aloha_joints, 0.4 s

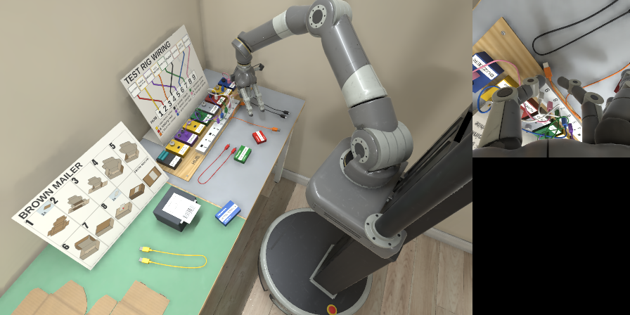R joints 33 60 25 77 -46 59 -173, 685 -199 861, -1 -2 -100, -92 39 1, 22, tips 0 -23 176, 30 124 157, 0 22 178, -30 124 157. Torso joints 814. Base. Camera 64 595 1777, 37 -44 -82, -76 -65 0
[0.570, 1.040, 0.438, 1.337, -0.796, 1.036, -3.011, 0.14, 0.000, -0.023, 0.176, 0.030, 0.124, 0.157, 0.000, 0.022, 0.178, -0.030, 0.124, 0.157, 0.814, 0.000, 0.000, 0.000]

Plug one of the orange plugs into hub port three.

[0.677, 1.151, 0.643, 1.318, -1.085, 1.093, -2.996, 0.14, 0.000, -0.023, 0.176, 0.030, 0.125, 0.157, 0.000, 0.022, 0.178, -0.030, 0.125, 0.157, 0.814, 0.000, 0.000, 0.000]
